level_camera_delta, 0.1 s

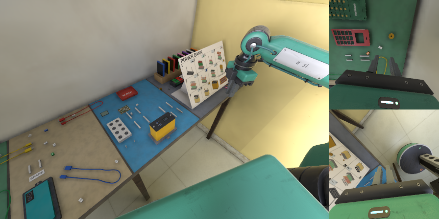R 285 346 426, 0 100 0, 20 0 -98, 11. L -849 472 124, 0 100 0, -53 0 85, 32. Base. Camera 559, 0 73 69, 100 0 0

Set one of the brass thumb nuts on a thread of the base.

R500500500 L497500500500499500500 B500500500
